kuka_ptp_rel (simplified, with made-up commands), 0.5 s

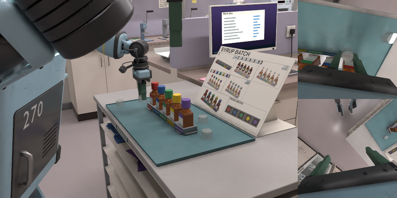R joints 126 18 -73 84 -69 115 -106, 426 -75 400, 0 0 -100, 0 100 0, 110. L joints 90 105 -87 116 -91 79 -146, 275 552 85, 1 0 -100, -39 92 0, 36. Torso joints 493. Base. Camera 425 -631 457, -10 95 -31, 100 9 -5

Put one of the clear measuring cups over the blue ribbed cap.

R: PTP_REL {A1 -0.66, A2 0.02, A3 -0.29, A4 -0.05, A5 -0.20, A6 -0.28, A7 -0.25}
L: PTP_REL {A1 4.86, A2 -10.44, A3 11.92, A4 -7.17, A5 3.85, A6 16.96, A7 4.60}
L: GRIP(30.3)
SET_torso({t1 2.3})
